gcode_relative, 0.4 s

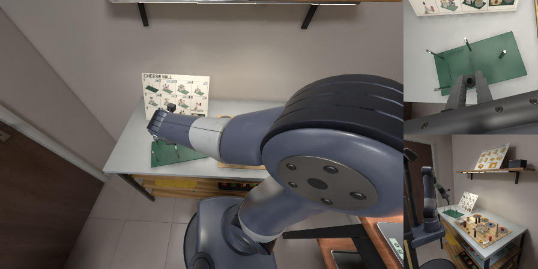R 374 295 209, 49 11 -87, 23 -97 1, 18. Base. Camera 15 156 680, 62 2 -78, 3 -100 0

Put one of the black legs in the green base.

G91 G1 X2.0 Y0.0 Z-31.6 A0.0 B0.0 C0.0 S0.1
